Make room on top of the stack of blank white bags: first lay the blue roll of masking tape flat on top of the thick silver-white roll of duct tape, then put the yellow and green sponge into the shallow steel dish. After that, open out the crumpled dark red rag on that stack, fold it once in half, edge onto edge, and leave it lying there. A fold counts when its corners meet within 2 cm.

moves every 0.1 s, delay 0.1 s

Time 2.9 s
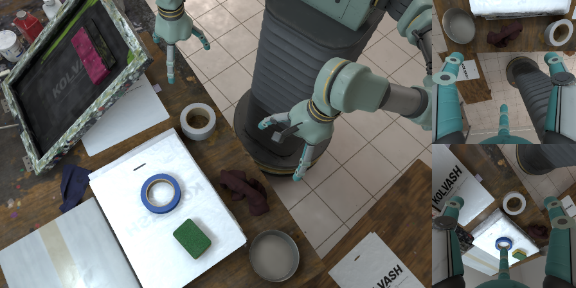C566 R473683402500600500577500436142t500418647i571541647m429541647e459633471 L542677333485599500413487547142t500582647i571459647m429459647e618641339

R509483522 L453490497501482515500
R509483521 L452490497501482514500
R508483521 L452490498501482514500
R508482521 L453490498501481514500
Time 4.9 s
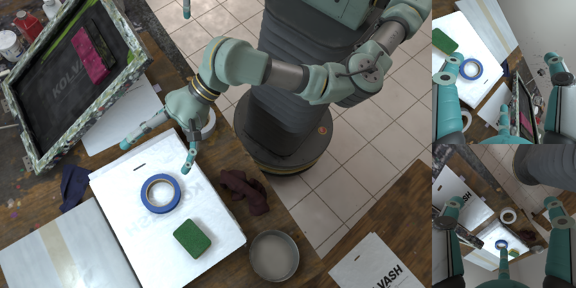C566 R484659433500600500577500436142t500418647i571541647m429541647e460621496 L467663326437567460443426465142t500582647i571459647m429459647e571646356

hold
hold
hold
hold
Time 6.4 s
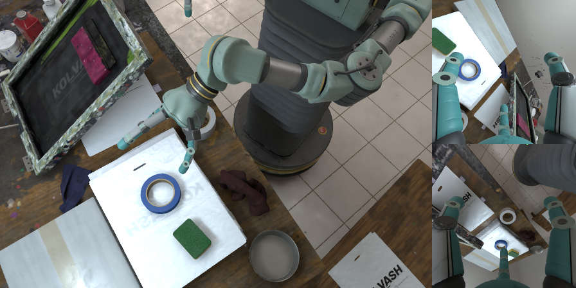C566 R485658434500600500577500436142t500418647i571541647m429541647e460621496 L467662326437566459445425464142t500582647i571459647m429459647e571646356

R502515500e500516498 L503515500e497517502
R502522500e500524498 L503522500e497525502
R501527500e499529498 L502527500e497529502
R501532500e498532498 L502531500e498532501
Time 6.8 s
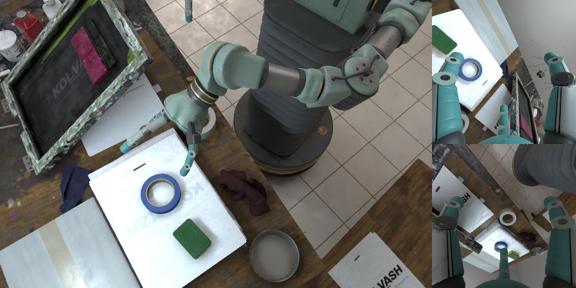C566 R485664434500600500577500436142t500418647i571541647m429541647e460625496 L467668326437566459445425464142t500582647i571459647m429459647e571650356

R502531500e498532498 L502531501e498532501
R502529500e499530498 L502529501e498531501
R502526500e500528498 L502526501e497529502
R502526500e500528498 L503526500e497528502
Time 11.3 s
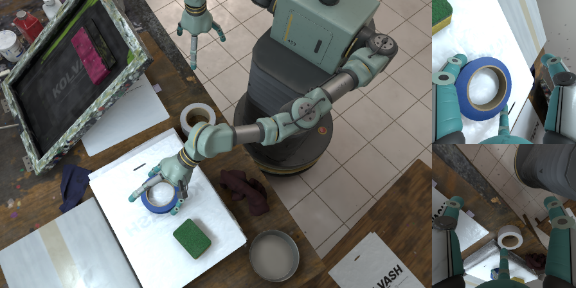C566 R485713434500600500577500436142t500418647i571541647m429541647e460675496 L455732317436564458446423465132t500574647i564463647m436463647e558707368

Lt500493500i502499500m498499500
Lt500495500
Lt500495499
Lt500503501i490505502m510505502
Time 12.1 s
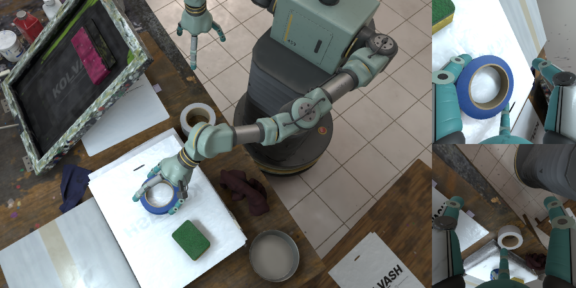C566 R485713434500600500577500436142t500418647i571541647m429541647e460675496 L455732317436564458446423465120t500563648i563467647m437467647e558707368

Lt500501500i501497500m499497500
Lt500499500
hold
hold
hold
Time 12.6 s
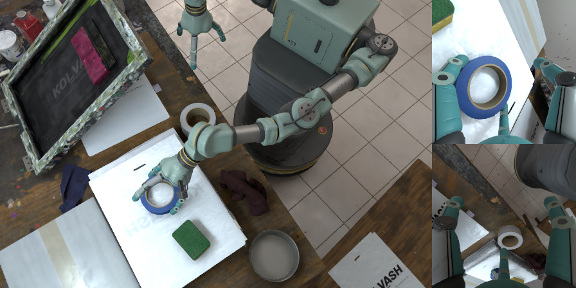C566 R485713434500600500577500436142t500418647i571541647m429541647e460675496 L455732317436564458446423465126t500564647i564463647m436463647e558707368

Lt500501500
hold
Lt500497501i490506502m510506502
Lt500487501i477513503m523513503
Lt500478500i467519501m533519501
Li468516501
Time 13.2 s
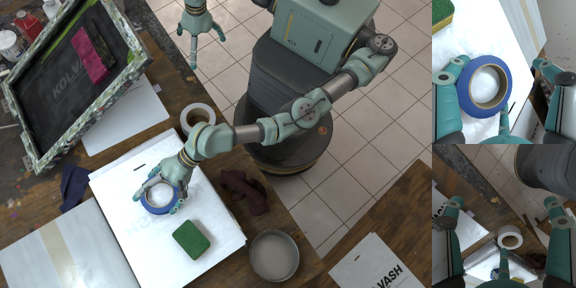C566 R485713434500600500577500436142t500418647i571541647m429541647e460675496 L455732317436564458446423465118t500561648i562467648m438466648e558707368

hold
Lt500497500m531509501
hold
hold
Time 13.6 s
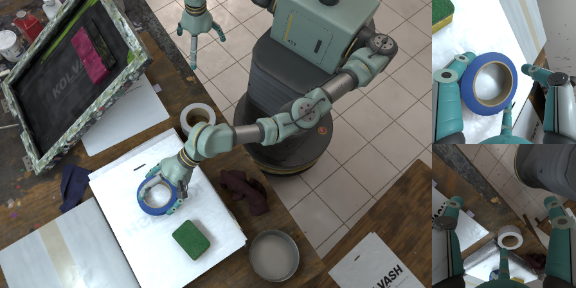C566 R485713434500600500577500436142t500418647i571541647m429541647e460675496 L455732317436564458446423465100t500543647i561476648m439475648e558707368

Lt500519499i493497498m506497498
Li492496498m506495498
Lt500516499i491495497m508495497
Li489497499m510497499
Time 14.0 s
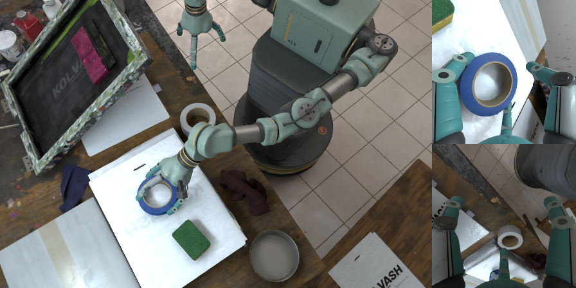C566 R485713434500600500577500436142t500418647i571541647m429541647e460675496 L455732317436564458446423465111t500556647i562473646m438473646e558707368

Li487498500m512498500
Li485498501m514498501
Li484498501m516498501
Li482499502m518500502
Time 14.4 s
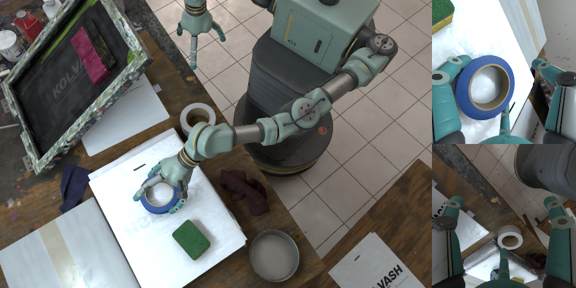C566 R485713434500600500577500436142t500418647i571541647m429541647e460675496 L455732317436564458446423465118t500562647i561468644m438467644e558707368

Li481501502m520501502
Li479502502m521503502
Li478504502m523505502
Li476505502m524506502
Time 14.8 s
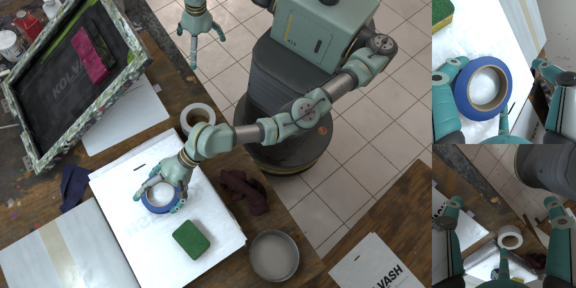C566 R485713434500600500577500436142t500418647i571541647m429541647e460675496 L455732317436564458446423465120t500562647i561464644m439464644e558707368

L504498502i474506503m525507503
Li473507503m527508503
Li471508502m528508502
Li470508501m530508502
Li468508501m531508501
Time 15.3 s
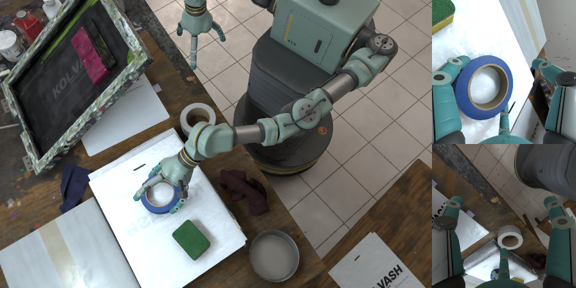C566 R485713434500600500577500436142t500418647i571541647m429541647e460675496 L455732317436564458446423465118t500562647i561466645m439466645e558707367

Li467508500m532509501
Li466509500m533509501
Li464509500m534509500
Li463509499m535508500
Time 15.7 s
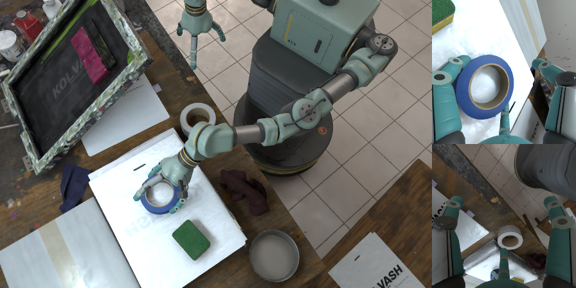C566 R485713434500600500577500436142t500418647i571541647m429541647e460675496 L455732317436564458446423465117t500562647i562467645m440468646e558707367

L504493502i461509499m537508499
L505487502i460509498m538507499
L506478503i459509498m539507499
L506473503i457509497m540507498
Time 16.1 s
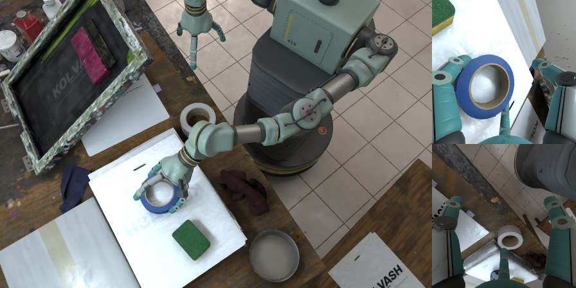C566 R485713434500600500577500436142t500418647i571541647m429541647e460675496 L456730318436564458446423465117t500562647i561468646m440469646e559707367

L506474503i456509497m541508498
L505479503i455510496m543508497
Li454510496m544508497
Li453510495m545508496
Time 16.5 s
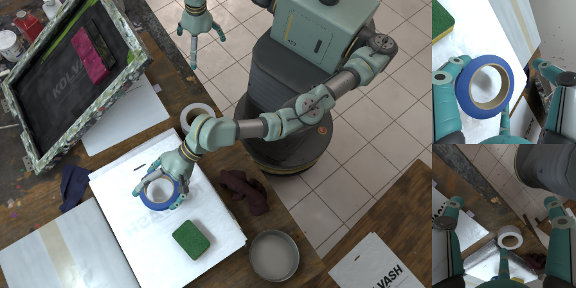C566 R485713434500600500577500436142t500418647i571541647m429541647e460675496 L457722318436564458446423465117t500562647i561468646m440469646e559702368

L503497501i452510495m546508496
Li451510495m547508495
Li450510495m548508495
Lm549508495
Li449510494m550508494
Li449509494m551508494
Lm551507494
Li448508494m552507494
hold
Lm552507494
Li448507494m552506494
Li447507494
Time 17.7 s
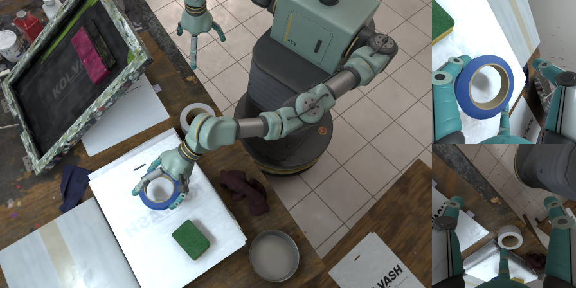C566 R485713434500600500577500436142t500418647i571541647m429541647e460675496 L457722318436564458446423465117t500562647i561468646m440468646e559701368

hold
Li447506494m553506493
hold
Li446506493
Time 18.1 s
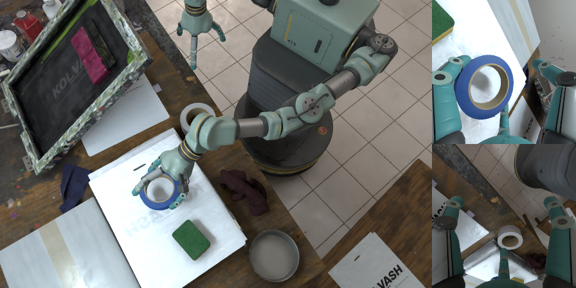C566 R485713434500600500577500436142t500418647i571541647m429541647e460675496 L457722318436564458446423465117t500562647i561467646m440466646e559701368

hold
Li446506493
Li445506493
hold
Li445505493
hold
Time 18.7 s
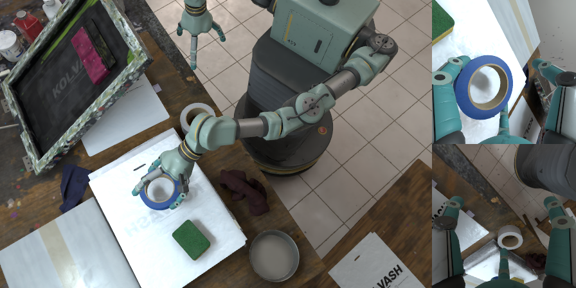C566 R485713434500600500577500436142t500418647i571541647m429541647e460675496 L457722318436564458446423465118t500562647i561466646m440466646e559701368

hold
hold
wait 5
L506499508500503500500
L509499517500506500500
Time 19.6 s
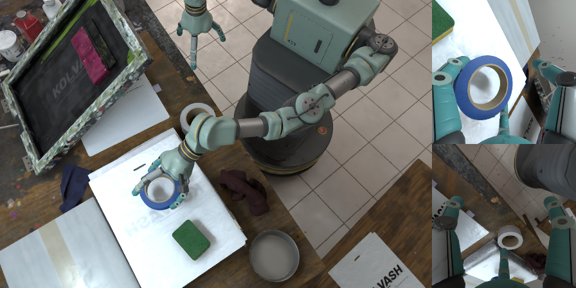C566 R485713434500600500577500436142t500418647i571541647m429541647e460675496 L457722318436564458446423465118t500562647i561465646m440466646e559701368

L515500531500511500500
L519501543500515499500
L523502553500518499500
L525502559501520498500
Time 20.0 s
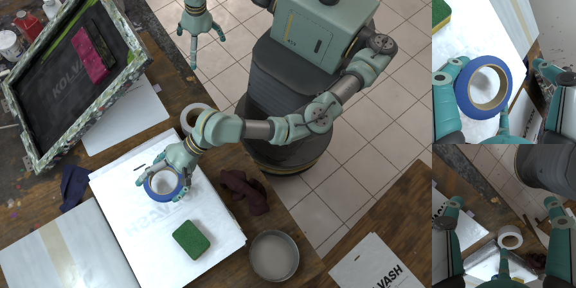C566 R485713434500600500577500436142t500418647i571541647m429541647e460675496 L459722326432564464443423470118t500562647i561465646m440466646e566704360

L526502563501521498500
L526503563501522498500m553507493
L526503563501522499500e519514486
L525502563501522499500i446507493e514513490
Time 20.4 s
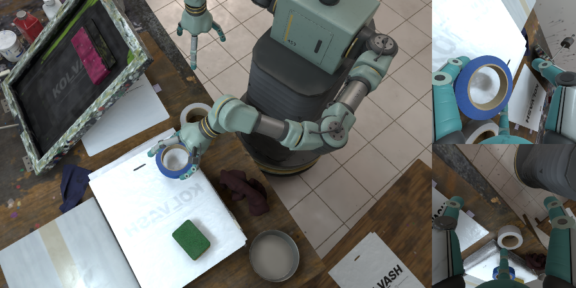C566 R485713434500600500577500436142t500418647i571541647m429541647e460675496 L466723345427566479437425483118t500562647i561465646m440466646e576707352

L525502563501522499500e509511493
L524502563500522498500e508510495
L524502562500522498500
L524504560500521498500
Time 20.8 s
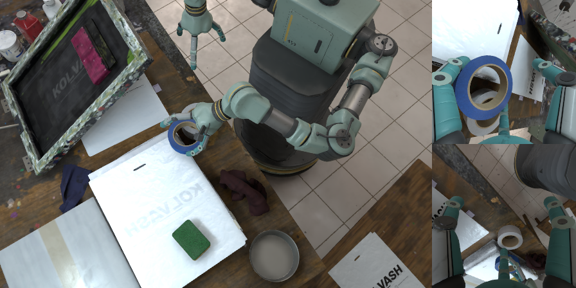C566 R485713434500600500577500436142t500418647i571541647m429541647e460675496 L474724366425566497434425498118t500562647i561465646m440466646e581711349

L520512549501517499500
L515519537501513499500
L509524521
L505523510500504500500i446508493
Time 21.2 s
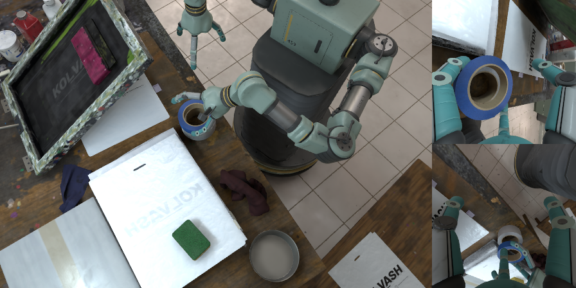C566 R485713434500600500577500436142t500418647i571541647m429541647e460675496 L480728383427568512434426512118t500562647i561465646m440466646e582714348

L503515503
L502508501
hold
hold
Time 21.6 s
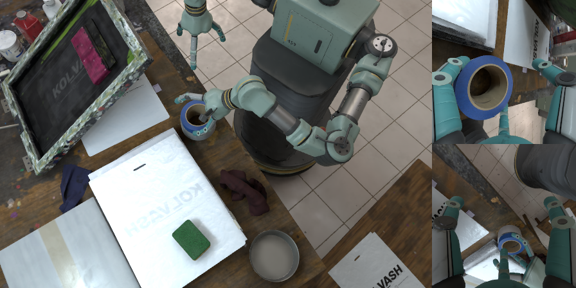C566 R485713434500600500577500436142t500418647i571541647m429541647e460675496 L481734386428568515434426514118t500562647i561465646m440466646e582719348

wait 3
L501498500
L500498499
hold
hold
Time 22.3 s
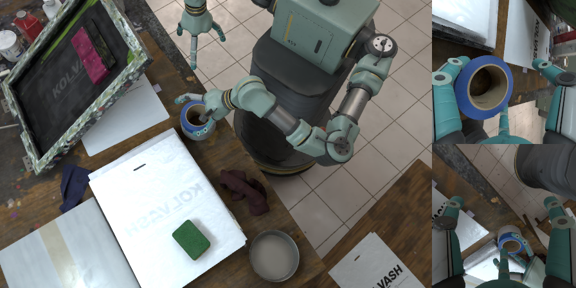C566 R485713434500600500577500436142t500418647i571541647m429541647e460675496 L480734386428568515434426514118t500562647i561465646m440466646e582719348

L501499500
hold
hold
hold
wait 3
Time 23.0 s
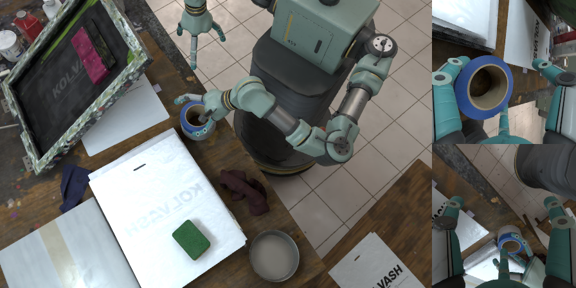C566 R485713434500600500577500436142t500418647i571541647m429541647e460675496 L480735386428568515434426514118t500562647i561465646m440465646e582719348

hold
hold
hold
hold
hold
hold
hold
hold
Lm553506493
hold
hold
hold
hold
hold
hold
hold
hold
hold
hold
hold
hold
hold
hold
hold
hold
hold
hold
hold
Lm553507493
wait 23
Li446509493
hold
hold
hold
hold
hold
Lm553506493
hold
hold
hold
hold
hold
hold
hold
hold
hold
hold
hold
hold
hold
Lt500512500i455502500m545500500
Lt500518501i461497506m539495505
Li465495507m535493506
Li467495506m532494505
Lt500504499i468496504m530494503
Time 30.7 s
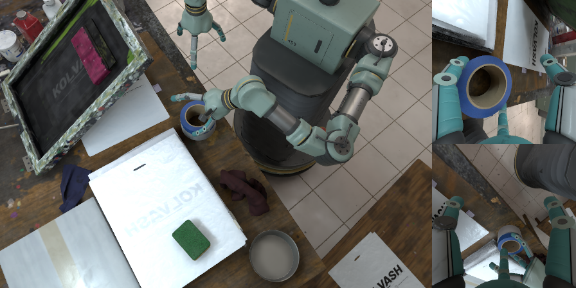C566 R485713434500600500577500436142t500418647i571541647m429541647e460675496 L480733386427567515434426514133t500578647i562461649m440461649e582718348

Li470497503m528494502
Li472497502m527494502
Li474496502m525494502
Li476496501m523498502
